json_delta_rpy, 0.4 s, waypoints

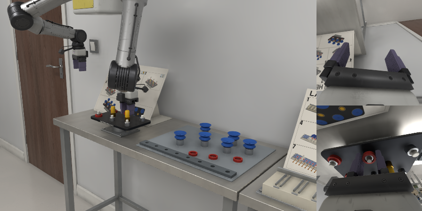R 108 27 79, 0 0 -100, 30 -95 0, 33. L 24 474 231, 0 0 -100, 0 100 0, 94. Base. Camera -477 -1253 489, 49 83 -26, 86 -50 1

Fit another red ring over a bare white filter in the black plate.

{"right": {"position": {"x": -0.1, "y": 0.1, "z": -10.2}, "rotation": {"roll": 0.0, "pitch": -0.2, "yaw": 0.0}, "grip": 0.51}, "left": {"position": {"x": 0.5, "y": 0.1, "z": 0.1}}, "base": {"forward": 0.0, "left": 0.1, "turn_left": 0.0}}
